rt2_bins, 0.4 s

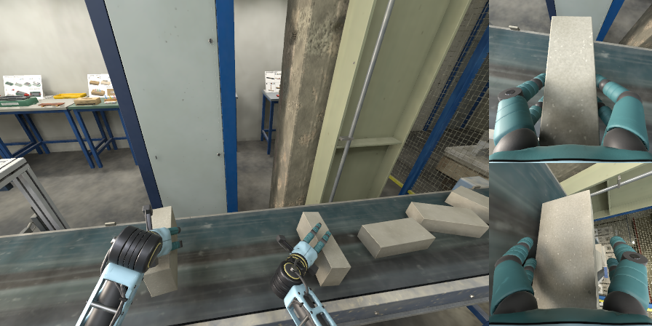R 594 -229 405, 75 -56 -34, 7 -44 89, 110, tips 18 -62 131, 19 65 131, -19 67 130, -19 -64 130. L 521 242 509, 63 19 -75, 29 -96 1, 58, tips 18 37 131, 19 -37 131, -19 -37 131, -19 37 131. Base. Head 0 31. Camera 149 5 1003, 85 0 -53, 0 -100 0

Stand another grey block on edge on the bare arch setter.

0 128 118 140 188 135 131 3 128 128 128 128 126 128 128 125 128 128 130 128 128 127 128 128 128 128 155 128 128 128 128 128 128 128 128 128 128 128 128 128 128 128 128 128
